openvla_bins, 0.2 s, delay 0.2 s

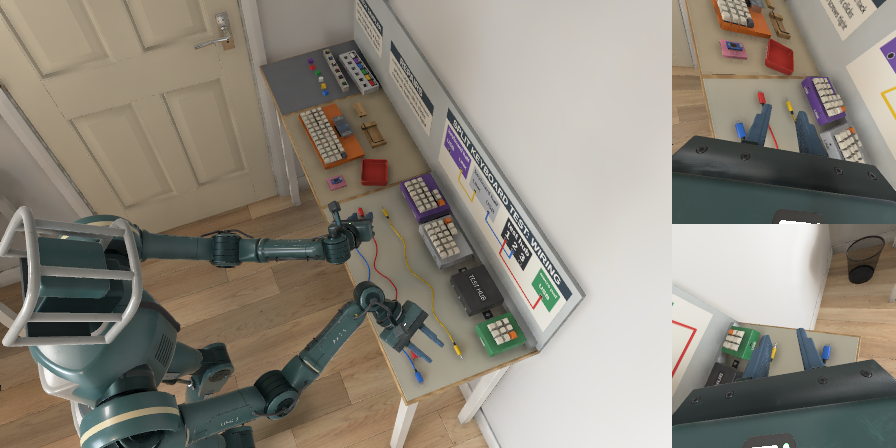R 227 298 1325, 73 64 23, -63 77 -12, 35. L 72 -19 1550, 34 -38 86, 92 -4 -38, 35. Base. Camera 1406, -3 -53 -85

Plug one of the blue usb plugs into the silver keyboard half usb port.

119 139 132 119 118 143 82 117 133 132 130 106 132 81 128 128 128
